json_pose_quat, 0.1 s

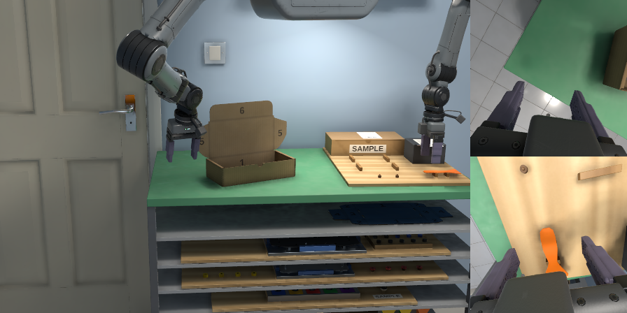R 100 -551 933, 0 0 -100, 92 -38 0, 94. L 278 278 980, 31 1 -95, 2 -100 0, 70. Base. Camera -1400 851 1442, 88 -40 -25, -41 -91 0
{"right": {"position": [0.100, -0.551, 0.933], "rotation": [0.001, 0.832, 0.555, 0.001], "gripper": 0.094}, "left": {"position": [0.278, 0.278, 0.980], "rotation": [0.001, -0.988, -0.011, -0.155], "gripper": 0.070}, "base": [0.000, 0.000, 0.000]}

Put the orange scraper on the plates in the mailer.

{"right": {"position": [0.098, -0.549, 0.908], "gripper": 0.054}, "left": {"position": [0.278, 0.279, 0.980]}}
